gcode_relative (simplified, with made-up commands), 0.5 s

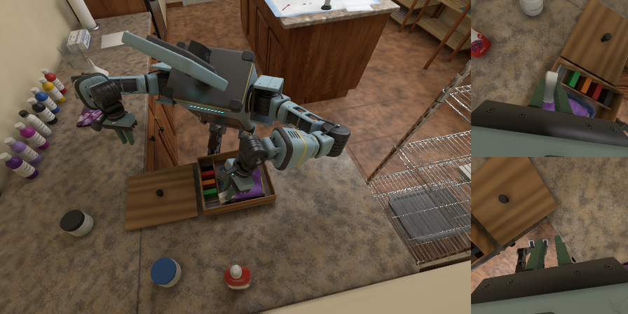R 441 -221 1094, 16 0 -99, 16 -99 2, 22. L 523 223 1055, 35 -35 -87, -69 -72 0, 19. Base. Camera 825 398 1763, -53 -23 -82, -32 95 -5

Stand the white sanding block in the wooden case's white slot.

T2 G91 G1 X4.0 Y-60.7 Z-47.3 A-0.2 B0.2 C-15.4 S14.9
